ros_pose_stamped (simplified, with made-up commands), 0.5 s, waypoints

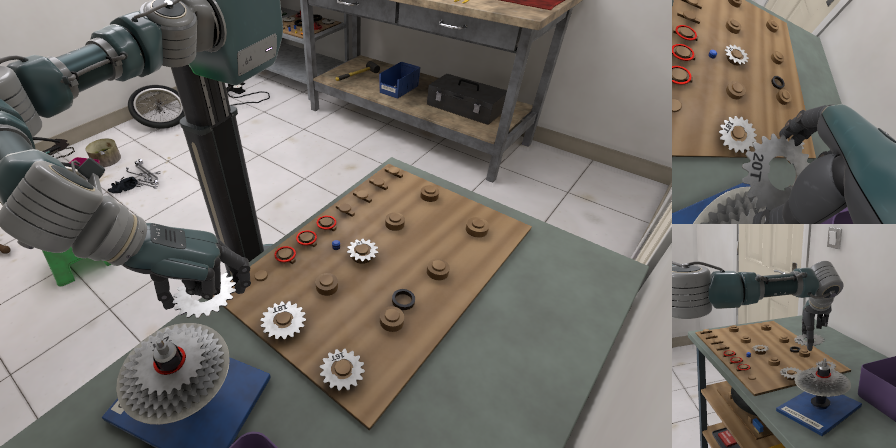R 439 -506 189, 1 1 -100, 62 78 1, 80, tips 15 -1 125, 23 94 126, 6 94 125, -10 42 58, -22 41 53. Base. Camera 815 -719 653, -42 61 -67, 84 55 -4
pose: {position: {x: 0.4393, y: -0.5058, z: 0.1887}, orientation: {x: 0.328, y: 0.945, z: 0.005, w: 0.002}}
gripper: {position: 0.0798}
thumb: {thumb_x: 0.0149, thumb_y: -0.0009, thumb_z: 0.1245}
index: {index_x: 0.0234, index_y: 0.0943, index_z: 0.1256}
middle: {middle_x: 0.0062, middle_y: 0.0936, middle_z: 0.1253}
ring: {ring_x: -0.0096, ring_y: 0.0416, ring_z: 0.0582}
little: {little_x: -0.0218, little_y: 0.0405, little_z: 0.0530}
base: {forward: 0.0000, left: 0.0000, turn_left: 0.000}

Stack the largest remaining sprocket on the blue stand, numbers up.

pose: {position: {x: 0.4263, y: -0.5833, z: 0.1708}, orientation: {x: 0.318, y: 0.948, z: 0.001, w: 0.003}}
gripper: {position: 0.0649}
thumb: {thumb_x: 0.0150, thumb_y: 0.0048, thumb_z: 0.1251}
index: {index_x: 0.0240, index_y: 0.0916, index_z: 0.1264}
middle: {middle_x: 0.0063, middle_y: 0.0907, middle_z: 0.1252}
ring: {ring_x: -0.0097, ring_y: 0.0410, ring_z: 0.0588}
little: {little_x: -0.0215, little_y: 0.0406, little_z: 0.0534}
base: {forward: -0.0001, left: 0.0000, turn_left: 0.000}
